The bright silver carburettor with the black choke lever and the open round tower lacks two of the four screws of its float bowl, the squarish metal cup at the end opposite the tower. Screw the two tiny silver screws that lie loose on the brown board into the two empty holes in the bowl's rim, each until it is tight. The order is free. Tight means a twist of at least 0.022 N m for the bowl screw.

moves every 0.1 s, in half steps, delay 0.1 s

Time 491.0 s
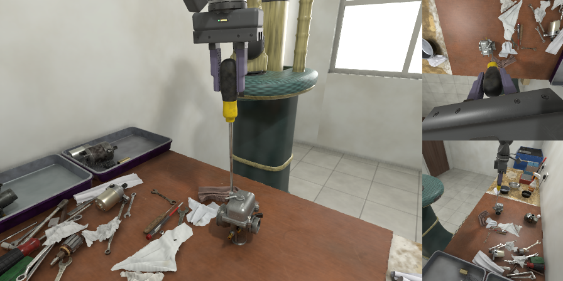C524 R507527367503600499408503540033e519438439

R499500498500524500500
R499500498500524500500
R502500504498528501500
R502500504498544501500
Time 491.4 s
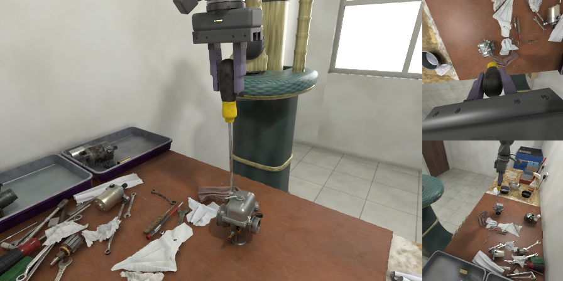C524 R507527367503600500418503557033e520438438

R501500502500562500500
R501500497502572499500
R501500497502574499500
R501500502500568500500
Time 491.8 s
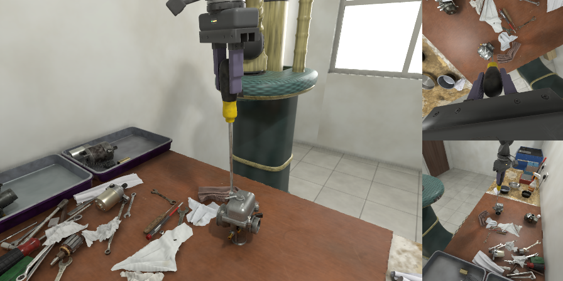C524 R507527367503600499453502588033e523438438

R499500503500548500500
R502500495503532501500
R504500498501524502500
R499500498500522500500
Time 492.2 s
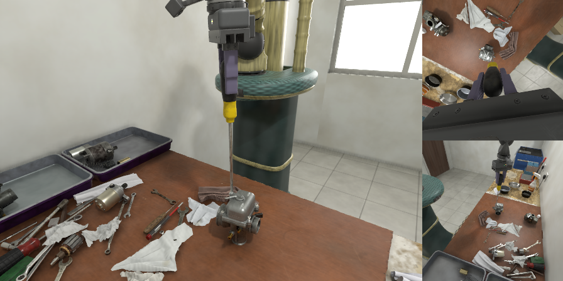C524 R507527367503600500486501599033e526438437

R499500498500524500500
R499500498500526500500
R502500504498528501500
R502500504498544501500
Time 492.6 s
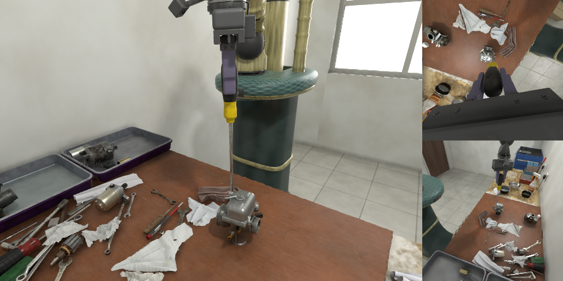C524 R507527367503600500502500600033e527439436

R498500496502564499500
R498500496502558499500
R499500498500540500500
R498500501498528501500
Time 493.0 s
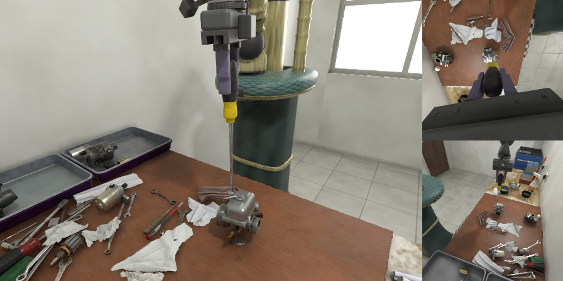C524 R507527367503600500544499590033e530439436

R501500502498524501500
R503500501498524501500
R496500500499524498500
R496500500499524498500
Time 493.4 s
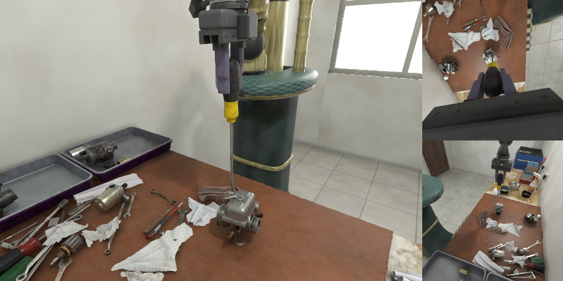C524 R507527367502600499560499580033e532439436

R497500499500534500500
R502500499501554502500
R502500499501568502500
R499500503500572500500
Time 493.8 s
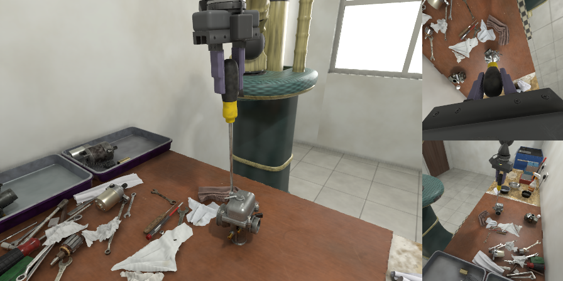C524 R507527367503600499583498555033e533440435

R498500501500574500500
R502500499501568502500
R498498496503560501500
R504498498501540502500
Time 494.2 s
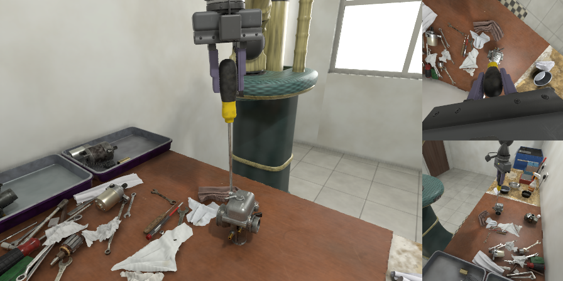C524 R507527367503600499600497505033e537441434

R499498498500516500500
R502498504498504501500
hold
hold
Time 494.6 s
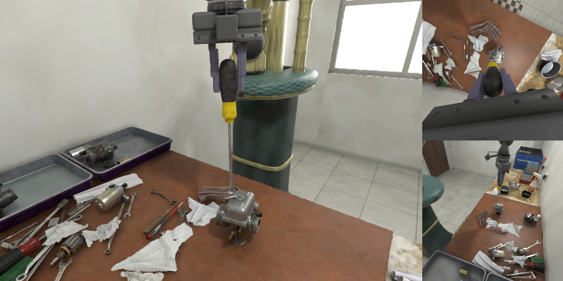C524 R507527367502600499600498492033e539441433

hold
R499498498500496500500
R498494496500476500500
R498488501498452501500
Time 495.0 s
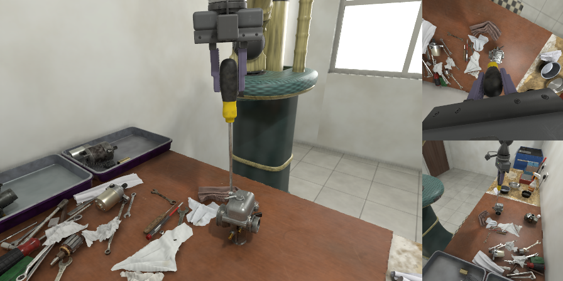C524 R507527367502600499600498496033e539441433

R500490504496426502500
R498494501498406501500
R497498499498396501500
R499500498498394501500
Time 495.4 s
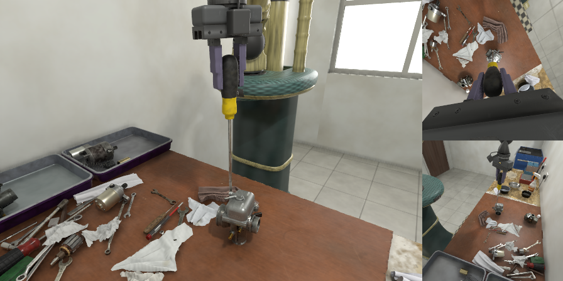C524 R507526367502600499585499553033e535439435

R503498505496392502500
R502496504496394502500
R497498499498394501500
R497500499498394501500
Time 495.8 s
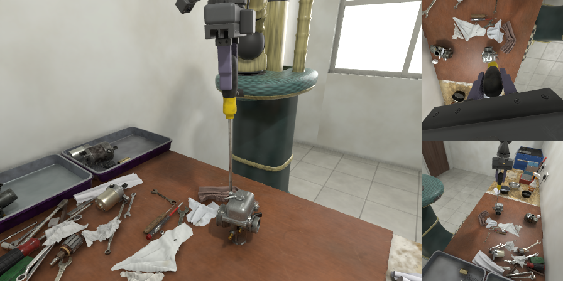C524 R507526367502600499519501598033e529438437

R500500500498394501500
R501498506496392502500
R503496507496392502500
R499498503496394502500
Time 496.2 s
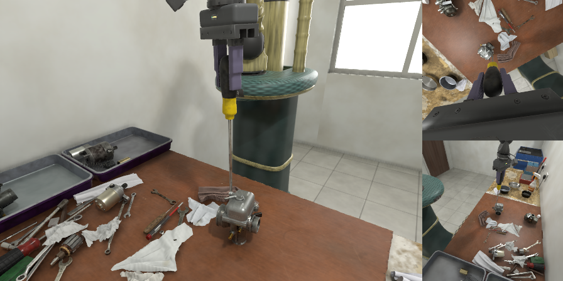C524 R507526368502600499441503581033e523437439

R494500496498396501500
R498500496499394503500
R498498501496392502500
R500498504496392502500
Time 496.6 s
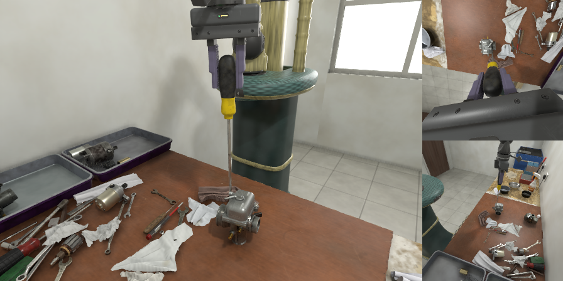C524 R506526367502600499401502513033e517437440

R497498499498394501500
R505498497499394503500
R504500503496394502500
R502498504496392502500
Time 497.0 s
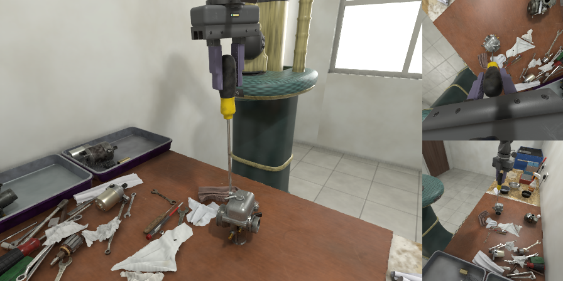C524 R507526367502600499422501437033e511438441

R497498499498394501500
R499500498498394501500
R501500502496392502500
R501498502496394502500
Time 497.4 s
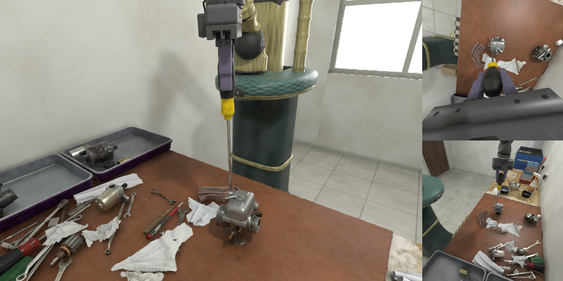C524 R506526367503600499493499400033e505440442

R501498502496394502500
R501500502496394502500
R501498502496392502500
R503498496499398503500
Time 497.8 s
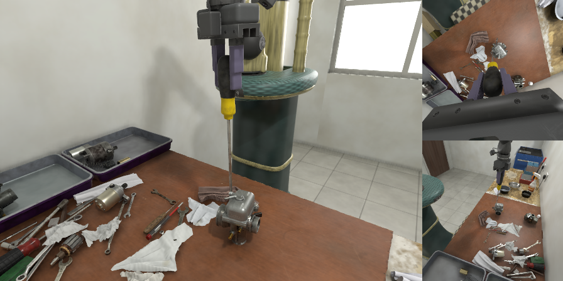C524 R506526368503600498568497426033e498442443

R504500498499418503500
R503498501498440501500
R496496502499466498500
R496500497
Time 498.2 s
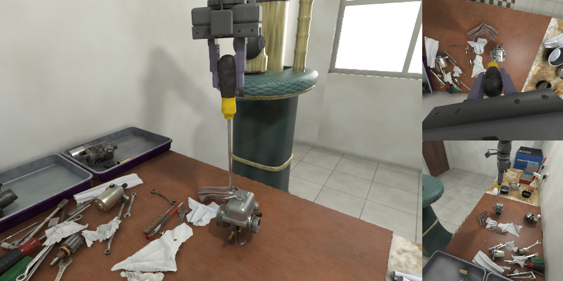C524 R507526368502600499596498471033e493445443

hold
R503498501
R506496504499500503500
hold
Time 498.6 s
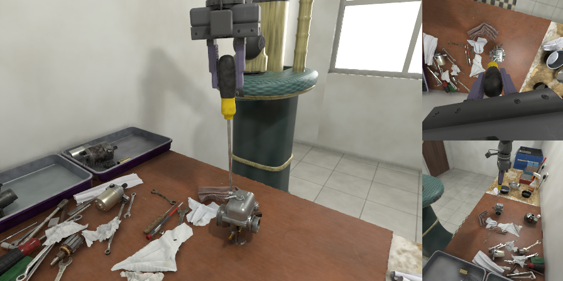C524 R506526367503600499597497475033e493445442

R500500500500500500500
R497502499
R498504501500508500500
R499506503500524500500
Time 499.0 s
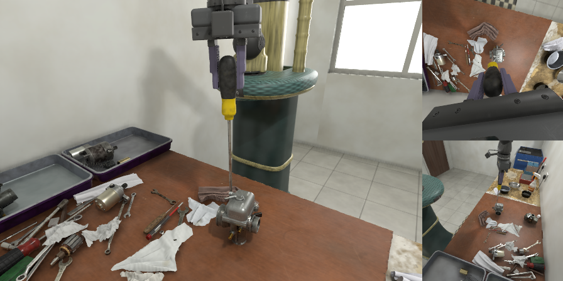C524 R507526367502600499597497475033e493445442

R499504498502542499500
R500500500502560499500
R500500500502570499500
R498502501502574499500
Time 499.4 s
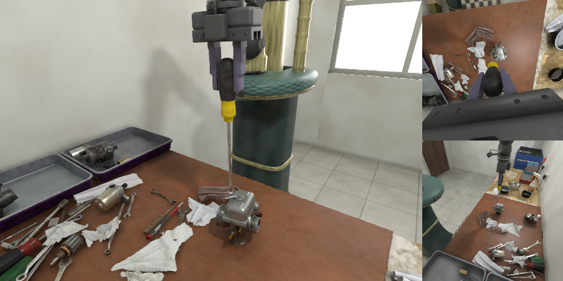C524 R506527367502600499581497442033e495444442

R498500501502574499500
R498500501502572499500
R500500504500574500500
R506500504501574502500
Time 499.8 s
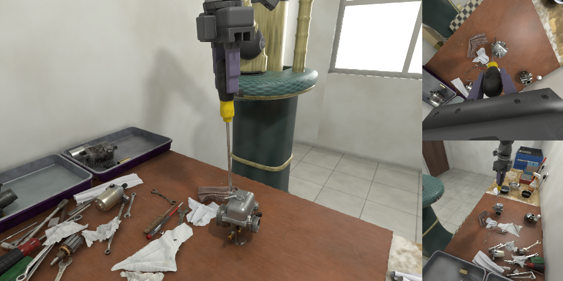C524 R506527367503600499538498407033e500442442

R504500503502574499500
R499500498502574499500
R496500497502574499500
R496500500502574499500
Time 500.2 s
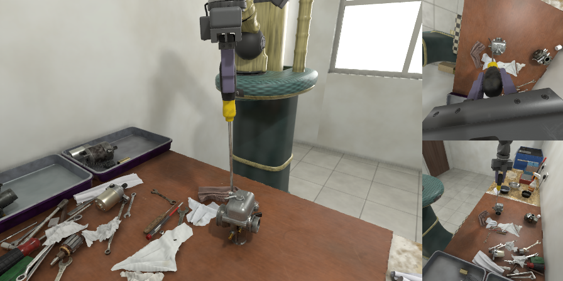C524 R507527368503600499482499402033e505440442

R498500501502574499500
R498500501502572499500
R499500503502572499500
R504500500503574501500
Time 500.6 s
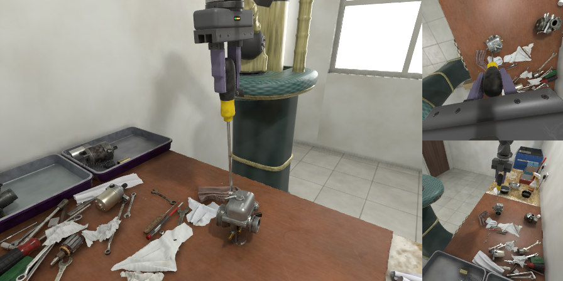C524 R506527368503600499432501426033e509439441

R504500500503574501500
R501500502502572499500
R500500500502574499500
R500500500502574499500
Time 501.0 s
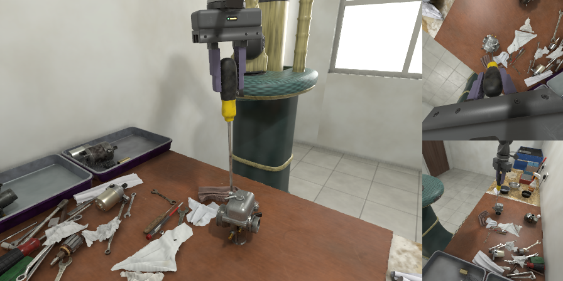C524 R507527368503600499403502474033e513438441

R500500500502574499500
R500500500502574499500
R500500500502574499500
R500500500502572499500
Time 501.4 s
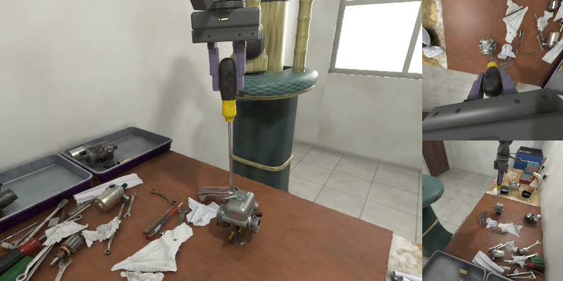C524 R507527368503600499405503530033e517437440

R503500496503562501500
R506500499501544502500
R498500501500530500500
R498500501500524500500
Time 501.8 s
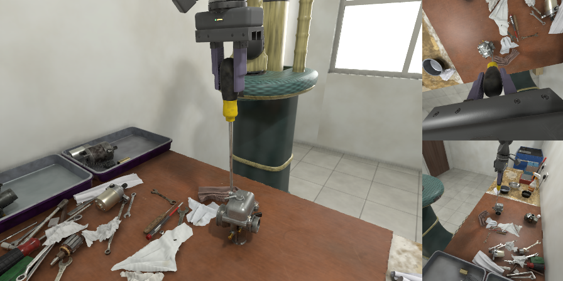C524 R507527368502600499425502566033e521438439

R501500502500522500500
R504500498501522502500
R501500502500524500500
R498500496502532499500
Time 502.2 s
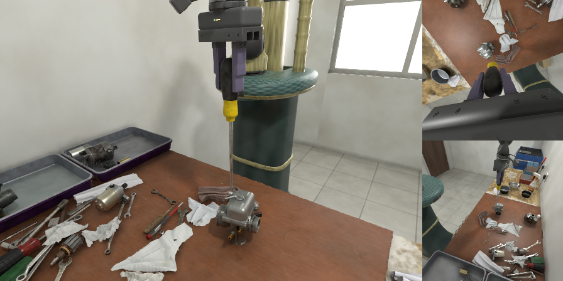C524 R507527368502600499436502577033e522438439

R499500498502552499500
R499500498502568499500
R502500504500572500500
R501500502500572500500
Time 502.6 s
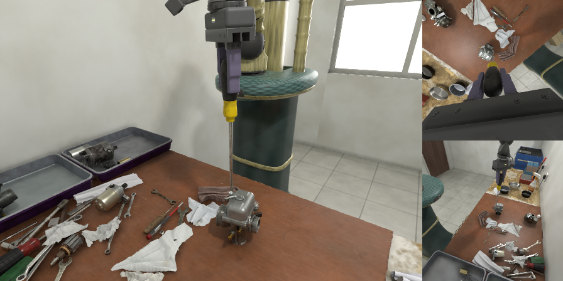C524 R507527367503600499475501597033e525438438

R499500498502574499500
R499500498502574499500
R497500499502574499500
R497500499502574499500
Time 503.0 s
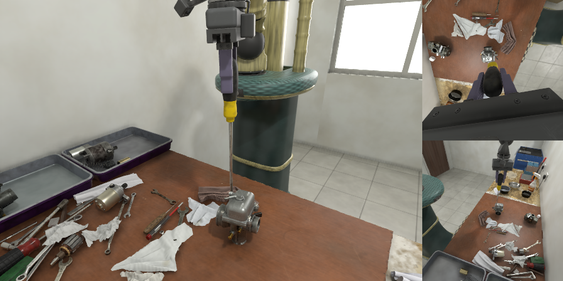C524 R507527367503600499531500595033e529438437

R498500501502574499500
R501500497503572501500
R506500504501572502500
R500500500502574499500
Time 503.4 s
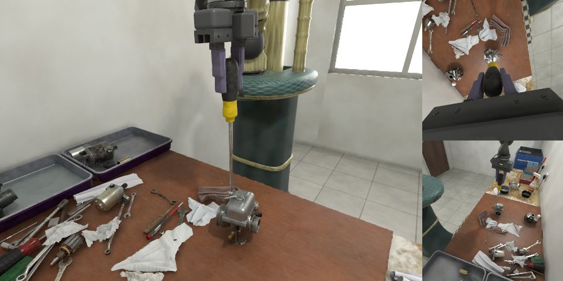C524 R507527367502600499577499564033e533439435

R493500499503574496500
R493500503501574497500
R502500504501568502500
R497500499503556501500
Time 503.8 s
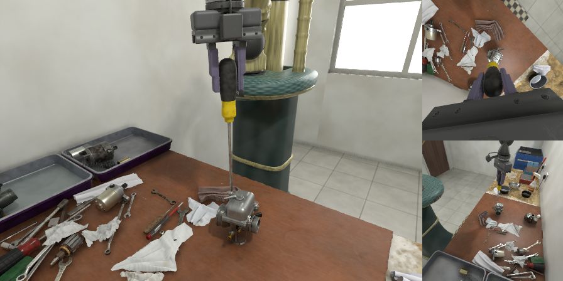C524 R506527367503600498599497513033e537440434

R497500499502534499500
hold
hold
R502500499
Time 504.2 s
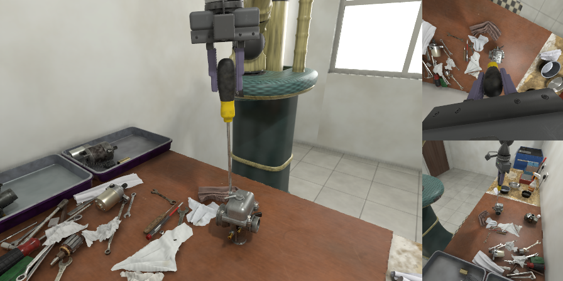C524 R506527367503600499600497492033e538441433

hold
R503500496501496502500
R504496500499478503500
R498490501498454501500
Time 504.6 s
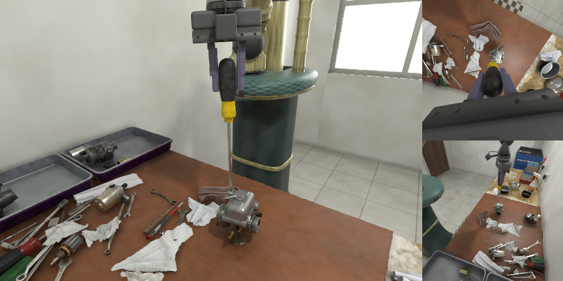C524 R507527367502600500600498496033e539441433

R496490502497424499500
R502494504496398502500
R504498503496388502500
R502498499498386501500
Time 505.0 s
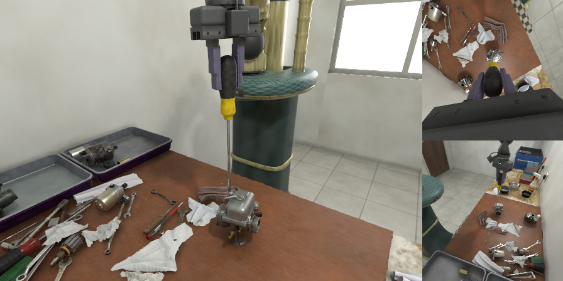C524 R506526367502600499583499556033e535439435

R501500497498386501500
R504498503496386502500
R504498503496386502500
R500498504496388502500
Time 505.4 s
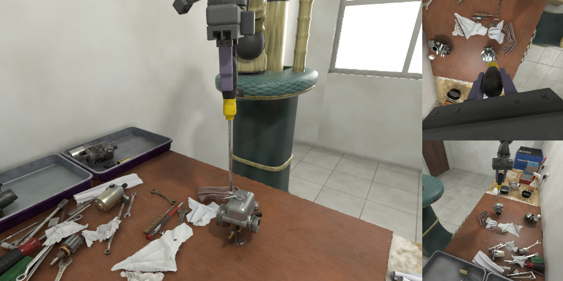C524 R507526367502600499511501599033e528438437

R498500501498386501500
R498498501498386501500
R501498506496386502500
R500496504496384502500
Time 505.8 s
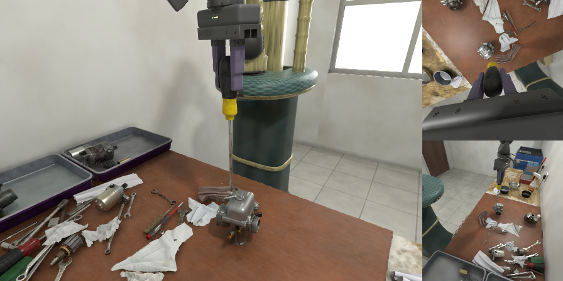C524 R507526367503600499431503572033e522437439

R496498500498386501500
R493500499498388501500
R497500504496386502500
R499498503496386502500
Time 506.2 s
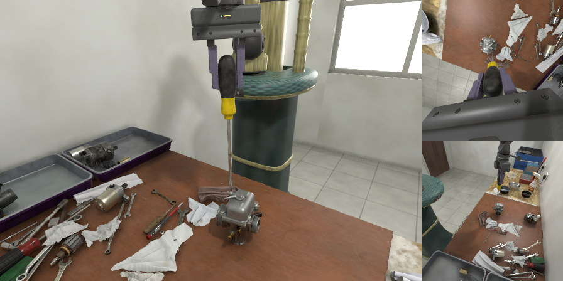C524 R506526368503600499400503494033e516437440

R498498501496384502500
R498500501496386502500
R505500502497386504500
R505498502497386504500
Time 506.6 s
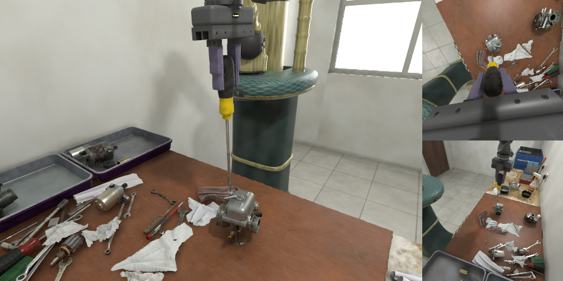C524 R506526368503600499441500420033e509438442

R498498496498386501500
R498500496498384501500
R501498502496384502500
R504496500496386502500
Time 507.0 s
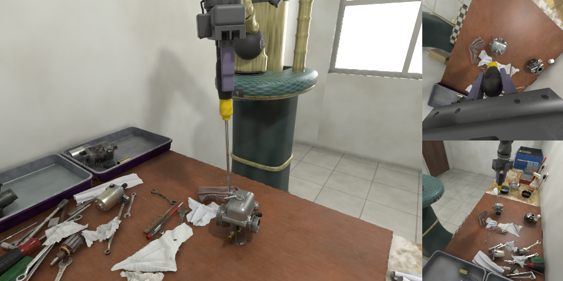C524 R505526367503600499513499401033e502440442

R502498499496386502500
R502500495498388501500
R502500499498408501500
R504498498498432501500
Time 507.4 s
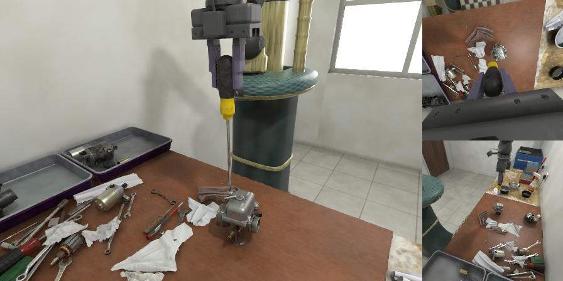C524 R506526367503600499588497453033e495444442

R503498501498462501500
R501498502
hold
R501498502500500500500
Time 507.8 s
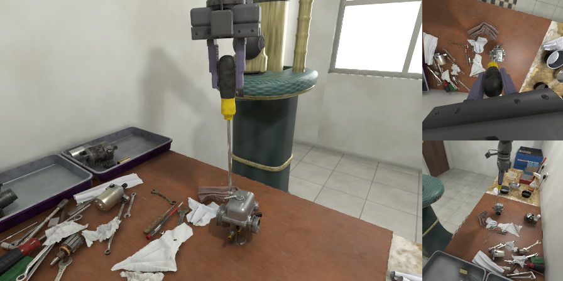C524 R506526367502600499597497475033e493445442

R502498504
R499498503
R496502500
R496504502500502500500
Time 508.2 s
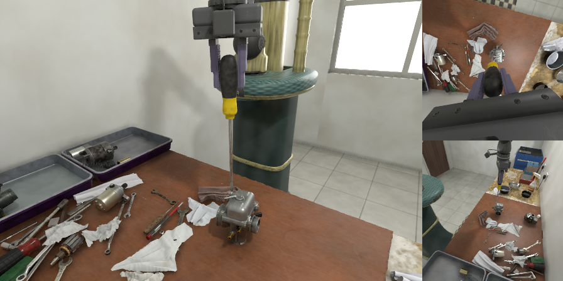C524 R507526367502600499597497476033e493445442

R500504504500512500500
R500504500502526499500
R502502499502546499500
R502502499502566499500
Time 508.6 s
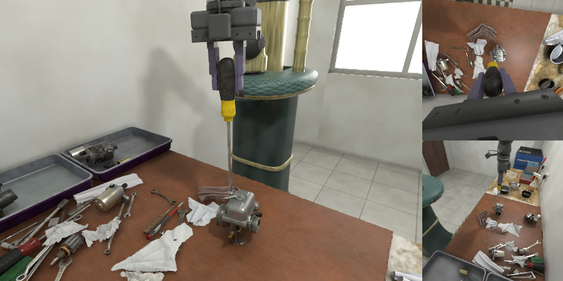C524 R506527367503600499592497462033e493445442

R500500500502574499500
R500502500502572499500
R500502500502554499500
R501502502500534500500
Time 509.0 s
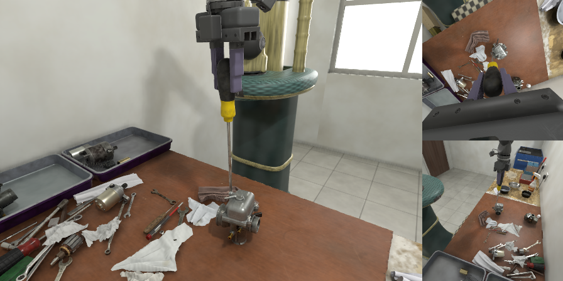C524 R506527367503600499560498420033e498443442

R503500501500526500500
R501500502500524500500
R499500503500524500500
R499500498502526499500
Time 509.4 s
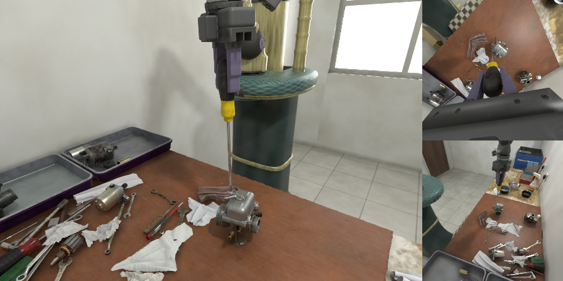C524 R506527368503600499542498409033e500442442

R500500500502540499500
R505500497503560501500
R503500501502572499500
R503500501502574499500
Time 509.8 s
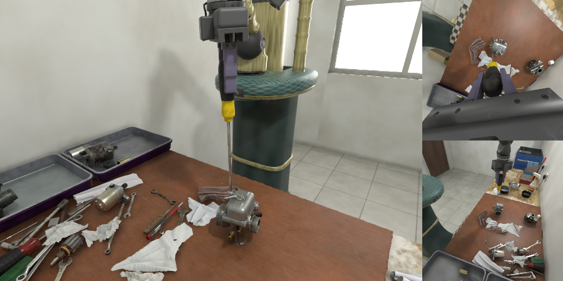C524 R507527367502600499507499400033e503441442

R497500504501574497500
R503500501502574499500
R501502502502576499500
R503500501502576499500
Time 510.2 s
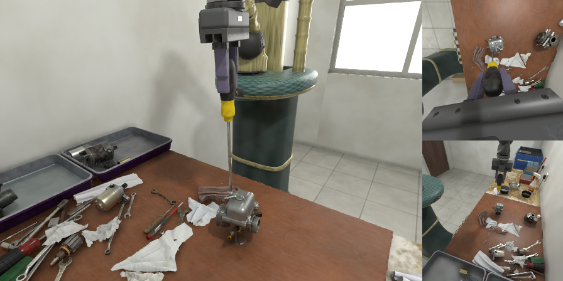C524 R507527368502600499451500413033e507439441

R503500501502574499500
R502500499502572499500
R496500500501558497500
R496500500501538497500
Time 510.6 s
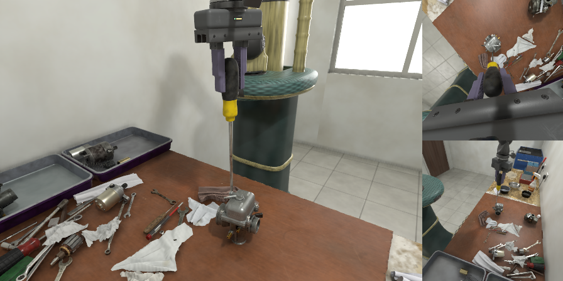C524 R507527368502600499413501451033e512438441

R501500502500526500500
R501500502500524500500
R501500502500524500500
R498500496502524499500
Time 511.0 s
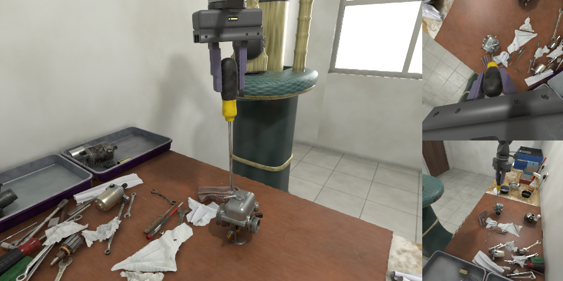C524 R507527368502600499405502469033e514438441

R499500498502538499500
R504500503500558500500
R502500504500556500500
R499500498502540499500
